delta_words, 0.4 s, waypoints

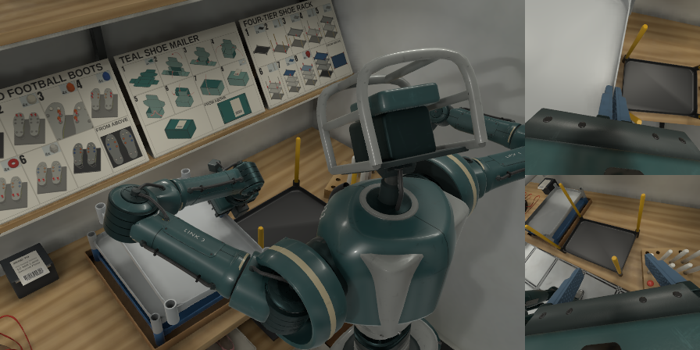R 337 803 1194, -70 69 19, 26 0 97, 110. L -107 824 942, -33 84 43, 81 2 59, 3. Base. Camera 1127, 0 60 80, 100 1 0

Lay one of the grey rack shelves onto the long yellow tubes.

R right 2 up 3 tipaway 1 ccw 2 tipleft 1 L right 138 up 9 away 12 cw 28 tipleft 1 close 3 B500500500
